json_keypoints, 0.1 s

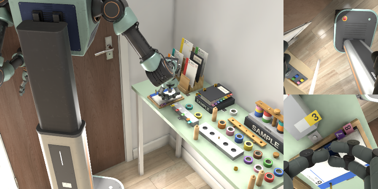R 328 -442 47, 9 5 -100, -19 98 3, 0, tips 0 -11 129, 12 8 131, -12 3 129. L 140 242 139, -1 1 -100, -2 -100 -1, 126, tips 0 75 145, 12 -74 147, -12 -74 147. Base. Camera -1242 -590 1206, 80 15 -58, 17 -98 -2
{"right": {"points": [317.9, -447.6, 166.8, 330.1, -451.7, 47.0, 326.3, -432.1, 47.6], "thumb": [0.0, -10.6, 129.1], "index": [11.5, 8.0, 131.1], "middle": [-11.5, 3.0, 129.1]}, "left": {"points": [140.3, 240.6, 258.8, 138.0, 168.9, 138.0, 141.1, 314.9, 139.5], "thumb": [0.0, 75.1, 145.4], "index": [11.5, -74.1, 146.5], "middle": [-11.5, -74.1, 146.5]}, "base": [0.0, 0.0, 0.000]}

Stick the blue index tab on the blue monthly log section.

{"right": {"points": [319.5, -446.9, 151.2, 332.0, -450.4, 31.5, 327.5, -431.0, 32.1], "thumb": [0.0, -7.5, 127.4], "index": [11.5, 3.9, 129.1], "middle": [-11.5, 2.9, 129.1]}, "left": {"points": [140.4, 240.7, 258.7, 138.0, 168.8, 138.0, 141.2, 314.9, 139.4]}}
